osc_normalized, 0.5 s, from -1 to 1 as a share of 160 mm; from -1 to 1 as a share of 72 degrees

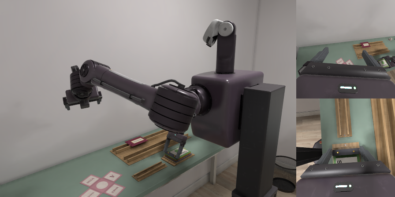R 349 15 44, 0 48 -87, 100 0 0, 90. L 400 472 420, 78 -29 -56, -30 -95 8, 110. Base. Camera -410 780 648, 76 -61 -25, -63 -77 -3

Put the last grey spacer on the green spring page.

[-0.002, -0.012, -0.023, 0.164, 0.001, 0.000, -0.56, -0.001, -0.002, 0.001, 0.000, 0.000, 0.000, -1.00, 0.000, 0.000, 0.000]
